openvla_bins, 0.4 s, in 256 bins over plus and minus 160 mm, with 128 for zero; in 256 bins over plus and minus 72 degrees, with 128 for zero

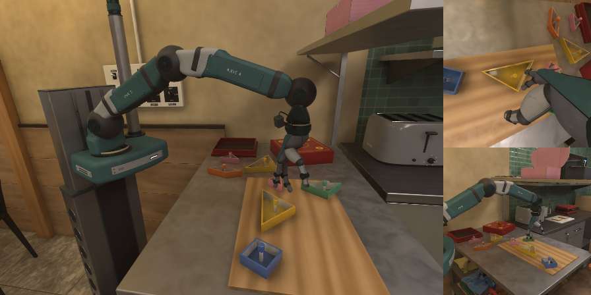R 204 98 611, 27 93 -27, -29 34 89, 88, tips 14 20 124, 26 140 102, 4 107 125. Base. Camera 431, -4 -95 -32

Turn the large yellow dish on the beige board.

141 123 142 128 111 123 235 128 128 128 128 128 128 128 128 128 128 128 128
